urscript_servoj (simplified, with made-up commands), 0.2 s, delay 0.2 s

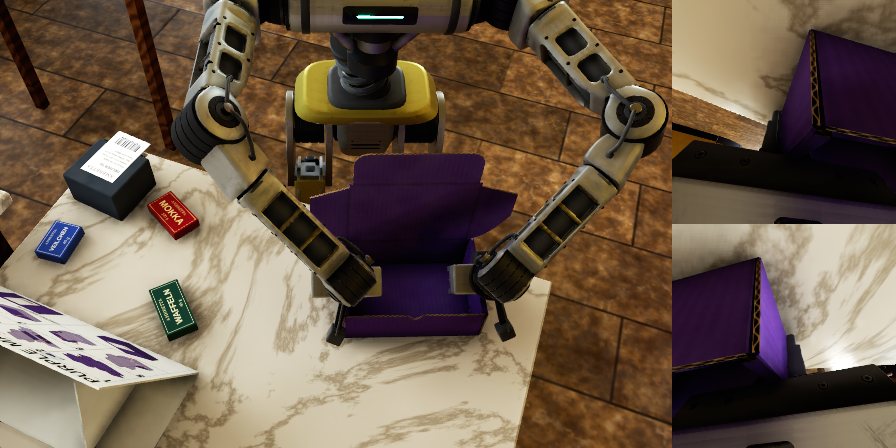R joints 89 7 -127 69 -50 75 45, 384 -55 23, -50 -1 -86, 2 -100 0, 9. L joints 83 31 -114 81 -68 82 45, 378 170 23, -51 -1 -86, 2 -100 0, 9. Torso joints 423. Base. Camera 984 -91 987, -61 2 -80, 1 100 2
right: servoj([1.5559, 0.1301, -2.2127, 1.2104, -0.8763, 1.3096, 0.7934])
right: rq_move(233)
left: servoj([1.4520, 0.5361, -1.9909, 1.4066, -1.1784, 1.4397, 0.7855])
left: rq_move(233)
set_torso([0.423])
set_base([0.000, 0.000, 0.0000])

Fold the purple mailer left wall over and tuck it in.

right: servoj([1.5613, 0.1388, -2.1968, 1.2101, -0.8473, 1.3574, 0.7845])
right: rq_move(196)
left: servoj([1.4748, 0.5422, -1.9775, 1.4159, -1.1344, 1.4977, 0.7989])
left: rq_move(194)
set_torso([0.422])
set_base([0.000, 0.000, 0.0001])
